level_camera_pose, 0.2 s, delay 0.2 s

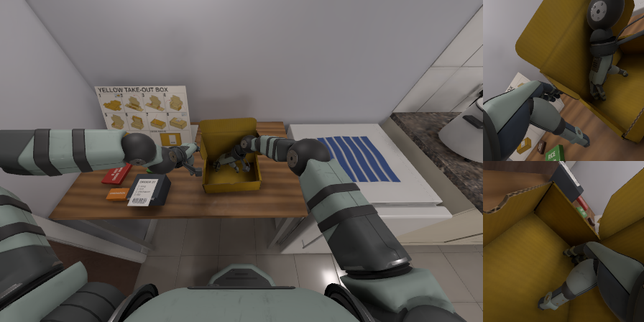R -69 624 438, -2 100 -2, -99 -2 13, 81, tips 11 -12 102, 18 88 105, 1 98 104, -11 90 103. L -173 475 376, 2 99 17, -13 17 -98, 81, tips 12 10 103, 17 -89 104, 3 -89 105, -10 -90 102. Base. Head 0 52. Camera 635, 0 78 62, 100 0 0
R483656359498600498401498513081t500500500i500500500m500500500r500500500 L457619344502599517487517402081t500500500i500500500m500500500r500500500 B500500500 E500500

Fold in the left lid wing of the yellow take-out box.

R483659359500600496401500514078t504507502i500503499m502481504 L466620349504598521480522404081i501501500m501500500 E500499
